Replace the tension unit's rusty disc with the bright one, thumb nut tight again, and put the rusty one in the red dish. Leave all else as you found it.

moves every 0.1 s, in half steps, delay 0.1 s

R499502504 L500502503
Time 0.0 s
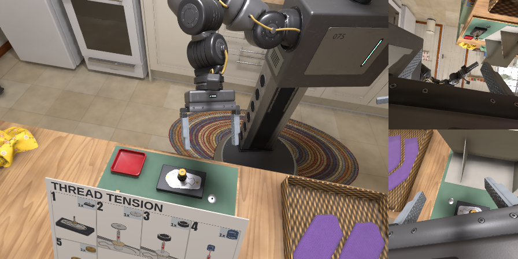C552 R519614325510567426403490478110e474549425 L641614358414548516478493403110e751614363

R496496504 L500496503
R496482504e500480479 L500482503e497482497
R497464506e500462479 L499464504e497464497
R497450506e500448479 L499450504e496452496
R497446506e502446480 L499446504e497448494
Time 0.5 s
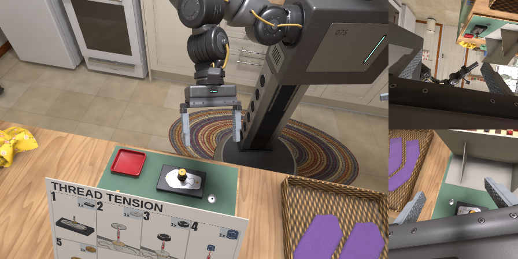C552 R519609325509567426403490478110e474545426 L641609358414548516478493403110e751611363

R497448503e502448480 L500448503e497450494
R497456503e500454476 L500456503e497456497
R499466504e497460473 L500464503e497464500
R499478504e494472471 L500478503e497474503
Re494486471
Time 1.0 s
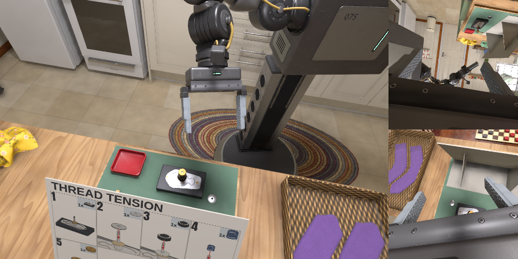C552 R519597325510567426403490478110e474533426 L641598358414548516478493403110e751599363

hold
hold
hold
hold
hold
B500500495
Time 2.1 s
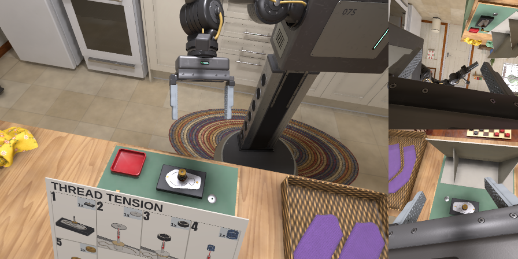C552 R510597334503567426401490486110e474531435 L634597356416548523470493405110e746597355

B500500442
B500500435
R496502507e500490479 L497500503 B500500429
B500500424
B500500420
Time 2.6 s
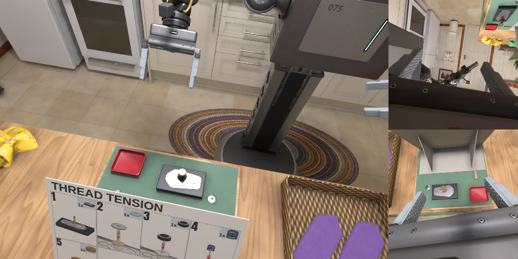C552 R488597363486567427401490510110e477529468 L614597356423548542448493415110e724597330

B500500418
B500500419
B500500418
R500500506 B500500420
B500500422
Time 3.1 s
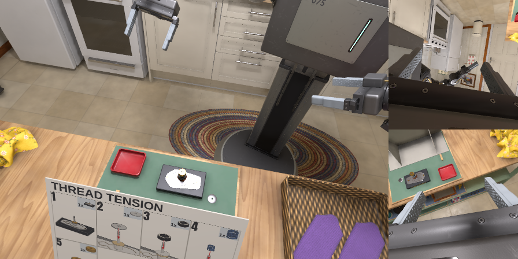C552 R470597407465567434408490539110e492528510 L589597363439548563425493434110e686597305

B500499426
B500499433
B499500438
B499500446
R504500504 B500500453
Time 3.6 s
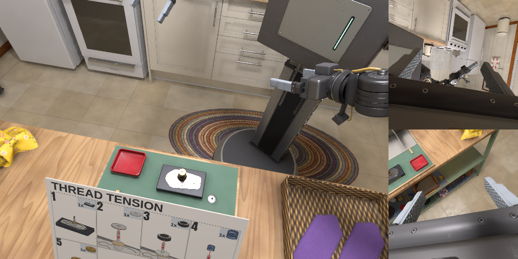C552 R466597447449567445421490561110e515528543 L569597374458548577411493455110e647597293

R501500501 B500500460
Re477504487 B498499467
B499499478
R487512518 B500499490
Re478498485 L491500522 B507499502
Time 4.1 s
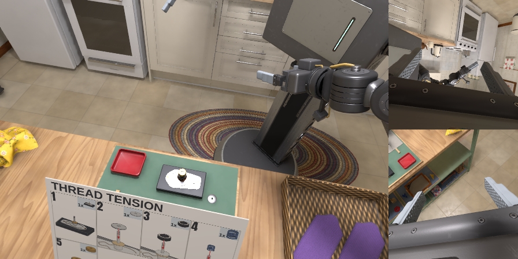C552 R470596462443567452429489569110e528532558 L563598378467547582406493466110e624597292

R494506533 B521500515
B535500528
R492504503503502500500e486444462 L495504487 B543501535
Re483456465 B542501534
L522504474 B532501526
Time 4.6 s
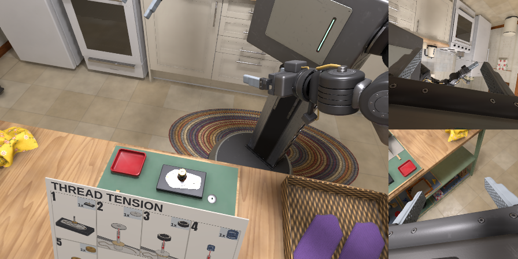C552 R453598448447567448425491565110e514532545 L552597370462549578409494460110e624597284

R528488493e475508488 B514500513
Re474516493
R507500534
R497502524
hold
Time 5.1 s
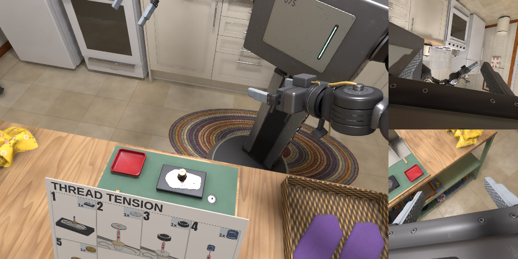C552 R452596439448566446423490562110e502531534 L554596364459549577410492457110e627597279

hold
hold
hold
hold
hold
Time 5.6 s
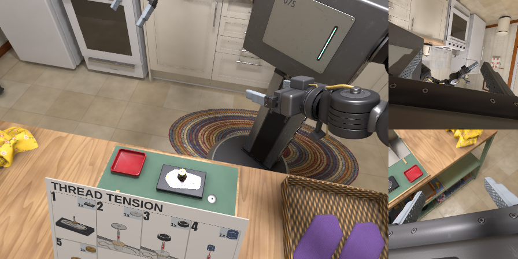C552 R452596436448567447423490562110e501531534 L554597361459548577410493457110e627597279

hold
R497510486493494499460 L491514486497500492460
R493520475481488497460 L479524481491500481460
R483536457467480494460 L457540476483502465460e428446502
R472548439457472491460 L438552467477504454500e412410504
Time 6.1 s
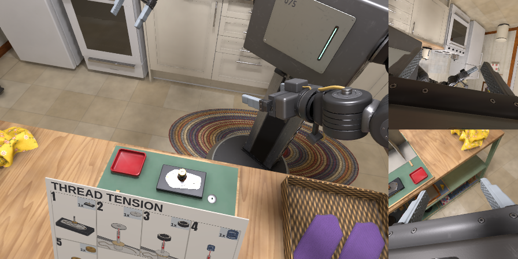C552 R450599432452563439419496559089e500538536 L551600358463554576410499457110e623596279

R467556421447464490463 L424566452471504446500e397370514
R466560409443460488500 L418576441465500443460e380348533
R469562404443458491500 L415582439458498451470e368348558
R470564402444458492500 L411586443453496462500e363366584
R472568398453458495500 L408590446447496475500e364400601
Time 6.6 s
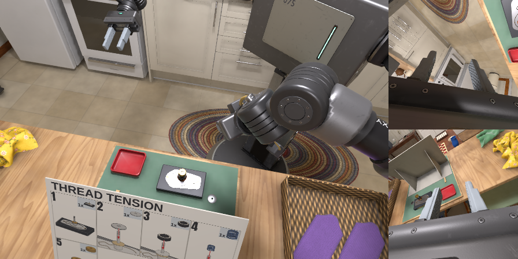C552 R442612411482531407406523526044e485564533 L531618346495582557415527455060e598566285

R473570394464460497500 L406592449441496487500e369436613
R480570386477460501500 L407596450438498497500e376468620
R484568385490464505500 L412598454439498504500
R488568383503466511500 L432598468451498506500
R492568381515470516500 L454598482466500504500
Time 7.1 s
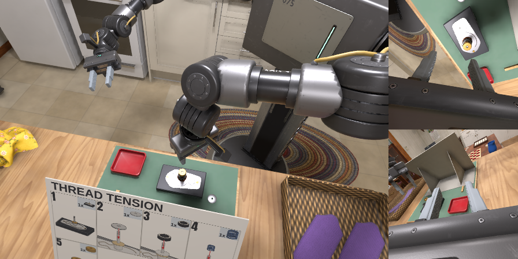C552 R435630383515509402404526487044e469599506 L507641333502599513418508443060e569552311

R495568378528472523500 L478582491480500504500
R498568378541476529500 L493560499
R501566384550480535500 L503532503
R504562392555484537500
R503556405555486537500
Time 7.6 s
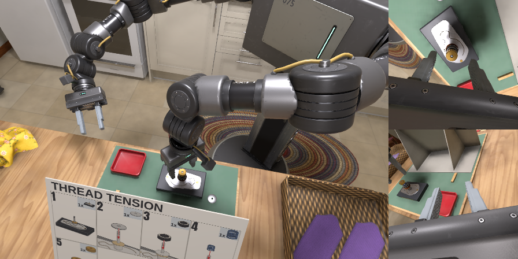C552 R433647353531542415405511471044e458598465 L502656331500600501418500443060e560561320

R502546421551490533500 L505502507500500500500
R503534443539494528500
R506522464526496519500
R505514488513498509500
R506506500506500503500
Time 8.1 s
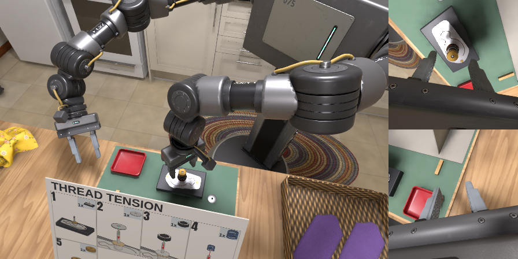C552 R432656337524573437406501465044e462585429 L502656331500600501418500443060e560561320

hold
hold
hold
hold
hold
R510504507 L507502504
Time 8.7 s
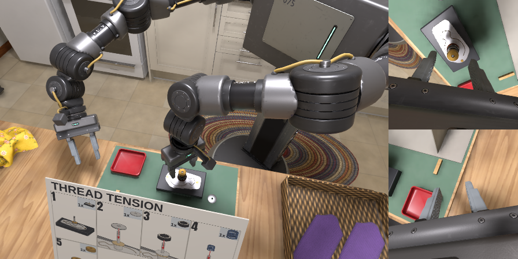C552 R432656336524574438406501465044e463584426 L502656331500600501418500443060e560561320

R512504508
hold
hold
hold
L504504501500508500480
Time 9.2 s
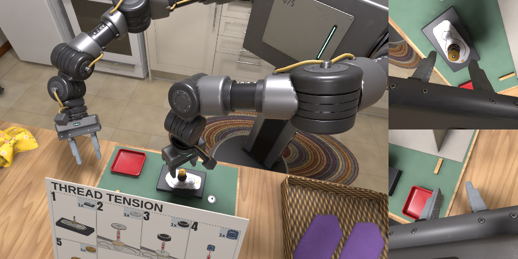C552 R433656336524574438406501465044e463584427 L503656332500600501418500443060e560561319

L504506501499516499500
L503508503499524499500
L502508504500528500500
L503510503500532500500
L503512503499532501500
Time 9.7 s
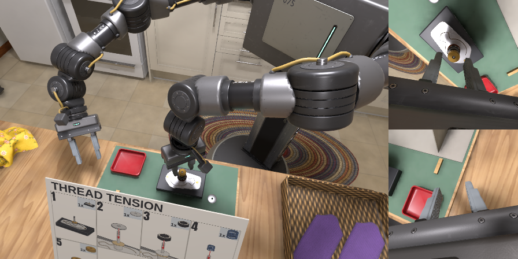C552 R433656337524574438406501465044e463584427 L503657332500600500409500458040e559561321

L503516503499532501500
L503522503500526500500
L503526503500516500500
L504526501
L503518500500502500500
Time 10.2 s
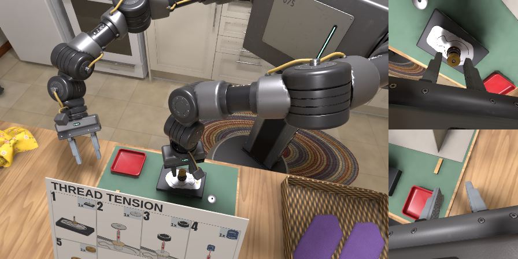C552 R433656337524574438406501465044e463584427 L502662332500600500402500478040e558563322

hold
hold
hold
L506502503500500500460
L504502504
hold
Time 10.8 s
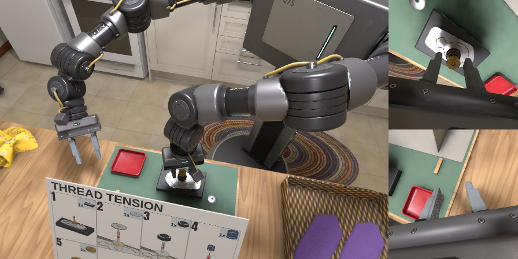C552 R433656337524574438406501465044e463584427 L502664332500600500402500479040e558564322

L503500503
hold
hold
L504500501500474500500
L504500501500430500500
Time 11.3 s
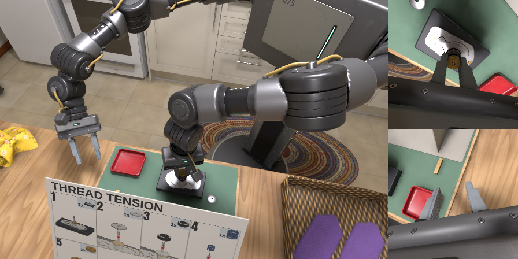C552 R433656336524574438406501465044e463584427 L502664332500600500403500478021e558564322

L504500501500394500500
L504500501500380500500
L506500503500380500500
L506500503500380500500
L506500503500378500500e495520506
